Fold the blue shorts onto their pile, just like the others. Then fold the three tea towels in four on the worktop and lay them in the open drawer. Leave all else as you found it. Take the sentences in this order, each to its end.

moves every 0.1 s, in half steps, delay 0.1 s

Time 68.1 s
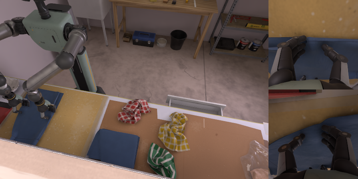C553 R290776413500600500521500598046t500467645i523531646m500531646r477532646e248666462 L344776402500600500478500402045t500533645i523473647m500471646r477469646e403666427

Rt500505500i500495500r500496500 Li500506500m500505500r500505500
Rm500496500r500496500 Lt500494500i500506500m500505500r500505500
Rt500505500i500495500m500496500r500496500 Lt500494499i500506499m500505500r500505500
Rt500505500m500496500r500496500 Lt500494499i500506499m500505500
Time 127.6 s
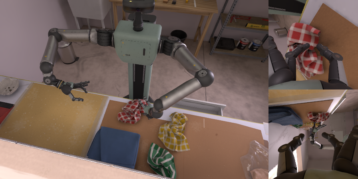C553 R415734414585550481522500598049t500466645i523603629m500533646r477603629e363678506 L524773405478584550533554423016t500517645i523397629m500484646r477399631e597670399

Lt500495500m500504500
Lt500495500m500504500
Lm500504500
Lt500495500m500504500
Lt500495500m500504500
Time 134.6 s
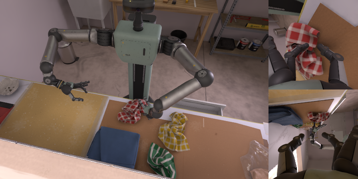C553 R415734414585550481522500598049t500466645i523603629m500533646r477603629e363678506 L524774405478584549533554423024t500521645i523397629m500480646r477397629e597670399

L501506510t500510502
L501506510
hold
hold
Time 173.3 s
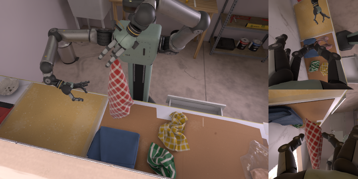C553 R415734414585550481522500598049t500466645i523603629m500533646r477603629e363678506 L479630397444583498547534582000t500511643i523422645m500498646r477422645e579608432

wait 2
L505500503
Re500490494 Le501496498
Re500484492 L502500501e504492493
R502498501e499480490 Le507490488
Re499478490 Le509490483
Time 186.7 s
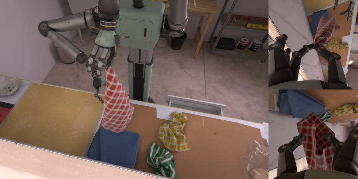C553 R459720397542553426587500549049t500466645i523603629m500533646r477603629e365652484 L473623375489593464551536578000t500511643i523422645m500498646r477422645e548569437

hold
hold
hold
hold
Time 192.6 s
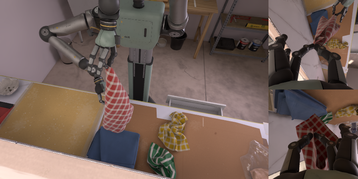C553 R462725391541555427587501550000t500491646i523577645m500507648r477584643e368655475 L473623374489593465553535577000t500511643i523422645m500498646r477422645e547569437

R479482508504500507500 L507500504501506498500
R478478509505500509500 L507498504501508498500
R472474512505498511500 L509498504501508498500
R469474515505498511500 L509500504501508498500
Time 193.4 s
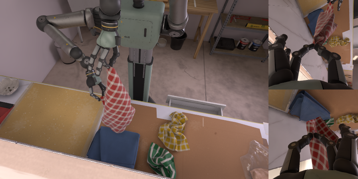C553 R448715396533566432585511552000t500491646i523577645m500507648r477584643e364645487 L475624376490595469564530571000t500511643i523422645m500498646r477422645e547569437

R458468521507498517500 L510506512503514495500
R460468520509498516500 L510504512503512495500
R458468521509498516500 L508504512504512493500
R458470521507498517500 L506506513504514493500
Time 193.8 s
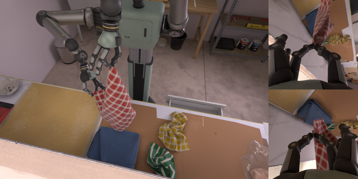C553 R436707401525574437582519555000t500491646i523577645m500507648r477584643e363640496 L476626378492596473573524564000t500511643i523422645m500498646r477422645e547568438

R458472521507498517500 L506508513503514495500
R460472520507498517500 L506508515503514495500
R464474521509498516500 L509510516503514495500
R464476521509498518500 L509510516503512495500
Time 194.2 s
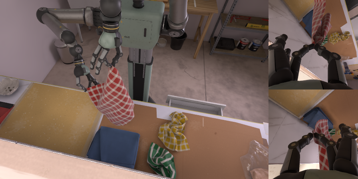C553 R426702406517580442578526557000t500491646i523577645m500507648r477584643e363638500 L477628381493597476581520556000t500511643i523422645m500498646r477422645e548568438

R463476521508498519500e502484506 L507508517505512494500
R463478521507498517500 L507510517505514494500
R463480521507498517500 L505510517503514495500
R465480523507496517500 L505510517503514495500
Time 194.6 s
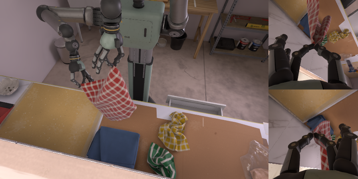C553 R417698410507584446573532560000t500491646i523577645m500507648r477584643e363636503 L477630384495598479587515548000t500511643i523422645m500498646r477422645e548568438

R465482523506492513500 L507512517501516496500
R465482523505490511500 L508516519501518496500e507496502
R466482525503488512500 L506520521501518496500e509498502
R466484525503488512500 L505524524499518496500
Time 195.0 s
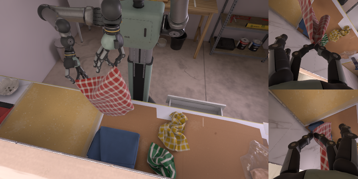C553 R410694414503586450567536565000t500491646i523577645m500507648r477584643e363637507 L478633387496598481592511538000t500511643i523422645m500498646r477422645e550567439

R466484525503488512500 L503530524499518498500
R467484522503488512500 L503534524501518498500
R467484522503488512500 L503538526501518496500
R469486524503488512500 L502540529501518496500
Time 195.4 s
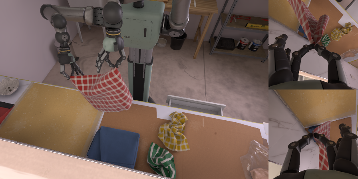C553 R402691420501588452557539572000t500492646i523577645m500507648r477584643e364640514 L478641392496598481596509525000t500511643i523422645m500498646r477422645e553568437

R475488522503490510500 L500534527499514498500
R480490518502492508500e503500518 L502528522499510498500e502504493
R484492517504494505500e504494520 L503526518501510498500
R480492518504492507500e506490521 L502530520502512499500
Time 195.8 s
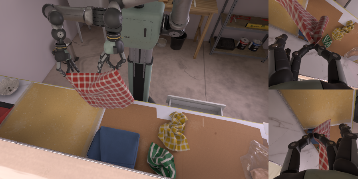C553 R395689424499589454549541577000t500492646i523577645m500507648r477584643e364641519 L478649397496598482599506514000t500511643i523422645m500498646r477422645e554569434

R475488520503490510500e506486527 L500542527499516498500e502506487
R472488525503488512500e507484531 L499554534499518498500e494514485
R471488529503488512500e508488533 L499558538501518496500
R471488529503488512500e509488531 L499558538501518496500
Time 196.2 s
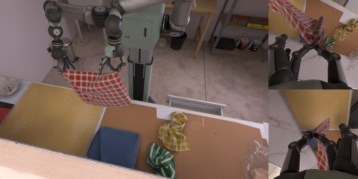C553 R389688428496590456540542582000t500492646i523577645m500507648r477584643e366639524 L477659403496598482600505503000t500511643i523422645m500498646r477422645e555570432

R472488527503488510500e510488528 L498556536499516498500
R474492524503490510500e508490529 L497556534499516498500
R479492521503492510500e507488525 L499552532499514498500
R483494520502492508500e511482522 L500548529501514498500
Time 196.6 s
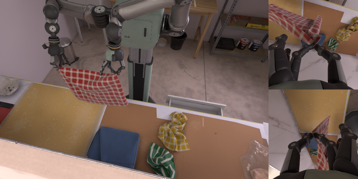C553 R382686434493590457529543586000t500492645i523577645m500507648r477584643e368635533 L476673411496598482599502490000t500511643i523422645m500498646r477422645e551574428

R485494519502492506500e511484524 L502542527501512498500
R487494519502492506500e510488520 L499536523500510500500
R489496518502494506500e509490516 L500532521500508500500
R491496513501496504500e508488512 L501524516499508498500
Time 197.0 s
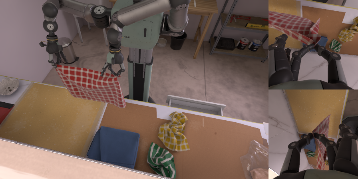C553 R379685438492591458522542588000t500492645i523577645m500507648r477584643e370633537 L475681415496598483598501482000t500511643i523422645m500498646r477422645e548576426

R495498510501496504500e507484510 L502520514499506498500
R498498507 L501514512500504500500
hold
hold
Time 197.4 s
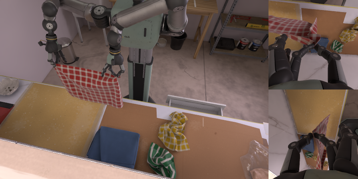C553 R377685439491591459520542589000t500492645i523577645m500507648r477584643e372630539 L475685418497599483598500479000t500511643i523422645m500498646r477422645e545578425

hold
hold
hold
hold
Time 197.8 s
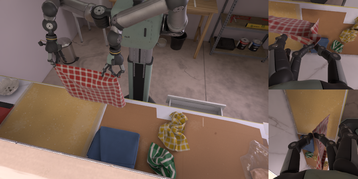C553 R377685439491591459520542588000t500492645i523577645m500507648r477584643e372630539 L475685418496599483598500479000t500511643i523422645m500498646r477422645e545578425

hold
hold
hold
hold
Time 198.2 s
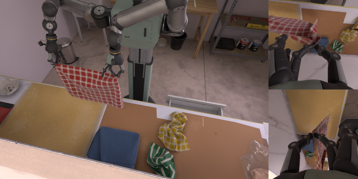C553 R377685439491591459520542588000t500492645i523577645m500507648r477584643e372630539 L475685418496599483598500479000t500511643i523422645m500498646r477422645e545578425

hold
hold
hold
hold
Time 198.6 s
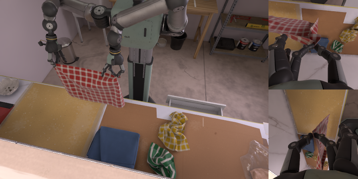C553 R377685439491591459520542588000t500492645i523577645m500507648r477584643e372630539 L475685418496599483598500479000t500511643i523422645m500498646r477422645e545578425

hold
hold
hold
hold
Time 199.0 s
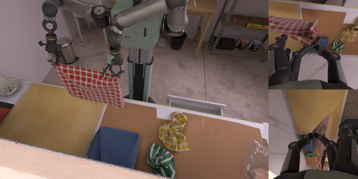C553 R377685439491591459520542588000t500492645i523577645m500507648r477584643e372630539 L475685418496599483598500479000t500511643i523422645m500498646r477422645e545578425

hold
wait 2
R501498496 L503500495
R499500488e494496487 L500502487500502500500
R496502480502498501500e489492478 L498504480
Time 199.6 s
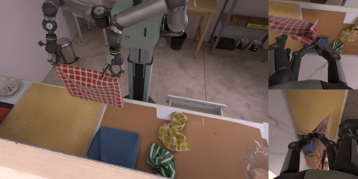C553 R377685439491591459520542588000t500492645i523577645m500507648r477584643e371631539 L475685417496599483598500479000t500511643i523422645m500498646r477422645e545578425

R495504476e487498470 L497506476499502498500
R493508471502500499500e487500462 L496508472499504498500
R492510467e487502456 L495510468500504500500
R491512463502500499500e484508453 L495514462500504500500
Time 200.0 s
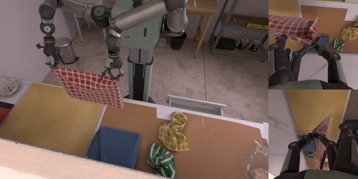C553 R375687433491591460519541589000t500492645i523577645m500507648r477584643e369630533 L473686412497599483597499477000t500511643i523422645m500498646r477422645e544579424

R490514459502500501500e482520445 L496516457498506501500
R490520457502500501500e484528438 L493520456498506501500
R490522457502500501500e487534441 L493522456500506500500
R493514471e492526459 L495516470
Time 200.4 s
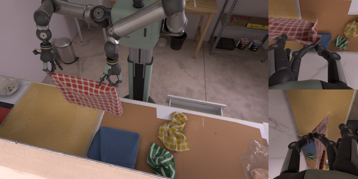C553 R372691423491592462519538590000t500492645i523577645m500507648r477584643e365635518 L471691401496599483596499472000t500511643i523422645m500498646r477422645e541584420

R499508484e495514474 L500510485498502501500
R502502493500500500500e496518480 L502506493498502499500
R503504495e495522485 L503504495
R499506496e497520488 L502506493500502500500
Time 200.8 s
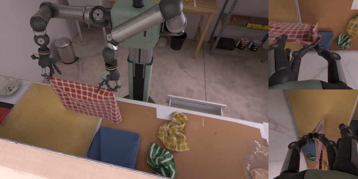C553 R371693418492593463519538591000t500492645i523577645m500507648r477584643e364638515 L470694397497598483596498471000t500511643i523422645m500498646r477422645e539585419

R496506493502502499500e503458497 L501506489e499506496
R497506490e506434498 L501506489500502500500e494510495
R502506487e507420490 L502506491e492510494
R507512473502496501500e509406474 L500512487500502500500e488514493
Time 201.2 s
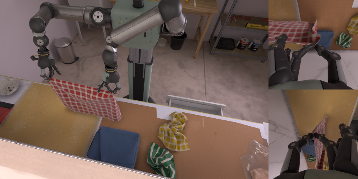C553 R370695418492593464521537590000t500492645i523577645m500507648r477584643e364637515 L470695394497599483595498469000t500511643i523422645m500498646r477422645e539586418

R505526459504496501500e513400450 L498524473500504500500
R502538451e514414435 L496534466499506498500
R498544451506498498500e513438430 L496538464499508498500
R495546462506498498500e510464435 L494542466498508501500
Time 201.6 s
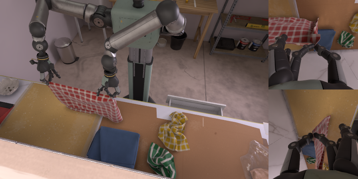C553 R369701410492594467520534592000t500492645i523577645m500507648r477584643e367617504 L468701388497599483594497466000t500511643i523422645m500498646r477422645e535592416

R493548471506500498500 L495548470498506501500e484548473
R495550476506500498500 L497550476498506499500e491562463
R498550480508500498500 L498552480499508498500e493568462
R501544489506500498500 L501546489500506500500e491548478
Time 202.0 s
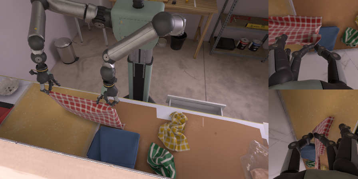C553 R367711404493596471520529593000t500492645i523577645m500507648r477584643e368614494 L467711382497598483592496462000t500511643i523422645m500498646r477422645e533600411

R503538503506500498500 L505540503500506500500
R505530524504500499500 L507530523500506500500
R510526543502500499500 L512526542502504499500
R514522556502500499500 L514524556502504499500
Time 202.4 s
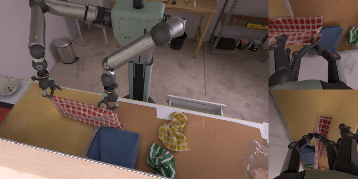C553 R368721405494597476521524595000t500492645i523577645m500507648r477584643e368616489 L467721383497599484590496457000t500511643i523422645m500498646r477422645e532608407

R515522564504500499500 L516522562502504499500
R515522564504500499500 L517522564502504499500
R516522562504500501500 L516524560504502499500e490508501
R514522556504500501500 L514526556504502499500
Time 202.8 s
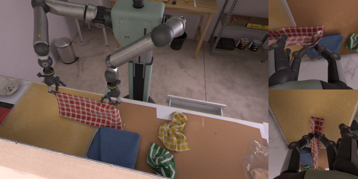C553 R371727418495598478521522595000t500492645i523577645m500507648r477584643e365622500 L470727396497599486589496455000t500511643i523422645m500498646r477422645e532609406

R512524555504500499500 L516526554504502499500
R511524553 L515526552504500499500
R513524552502500499500e498526536 L513524550504500499500
R514524554504500501500e502490522 L513526550
